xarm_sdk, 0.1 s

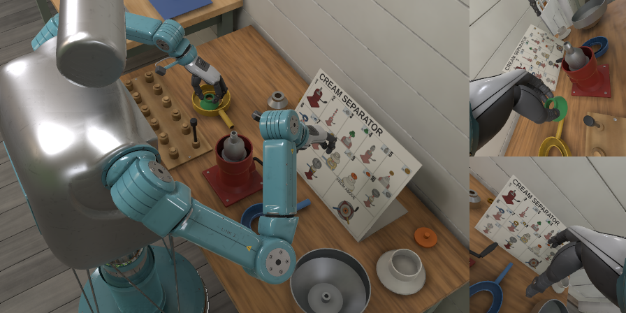R 480 -207 290, 0 0 -100, 100 0 0, 96, tips 15 -12 123, 21 106 124, 4 106 125. L 404 171 204, 1 -1 -100, -69 72 -2, 25, tips 16 -26 124, 22 -65 125, 4 -67 125. Base. Camera -68 -804 1333, 30 53 -80, 86 -51 -1
right.set_servo_cartesian([479.9, -206.7, 290.1, -180.0, 0.1, 90.0])
right.set_gripper_position(850)
right.move_thumb(15.0, -12.0, 123.1)
right.move_index(21.2, 105.6, 124.3)
right.move_middle(4.0, 106.3, 125.3)
left.set_servo_cartesian([403.8, 170.6, 204.2, -179.0, 0.0, -136.1])
left.set_gripper_position(225)
left.move_thumb(15.6, -25.8, 124.3)
left.move_index(21.6, -65.4, 124.8)
left.move_middle(3.8, -67.1, 125.3)
base.move(0.0, 0.0, 0.0)

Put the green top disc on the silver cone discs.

right.set_servo_cartesian([479.9, -206.8, 290.2, -180.0, 0.0, 90.0])
left.set_servo_cartesian([416.3, 122.7, 228.2, -178.8, 0.1, -136.1])
left.set_gripper_position(95)
left.move_thumb(15.6, -31.8, 123.3)
left.move_index(21.4, -62.2, 124.0)
left.move_middle(4.0, -64.1, 124.4)
